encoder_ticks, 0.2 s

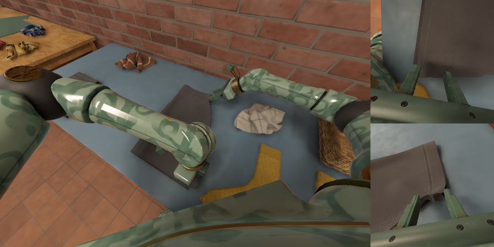R joints 61 60 -63 91 102 -47 -14, 598 -288 55, 50 50 -71, 70 -71 0, 48. L joints 100 -5 -106 117 109 -87 13, 259 -67 62, -3 -3 -100, 70 -72 0, 48. Torso joints 274. Base. Head -15 55. Camera 162 -19 498, 55 -15 -82, -26 -97 0
2737,2731,1336,3086,3209,1510,1886,48,3190,1993,841,3382,3285,1054,2192,48,274,0,0,2048,1879,2674

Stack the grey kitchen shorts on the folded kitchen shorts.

2740,2761,1345,3112,3229,1498,1890,48,3210,2021,859,3381,3319,1046,2160,48,274,0,0,2048,1879,2674
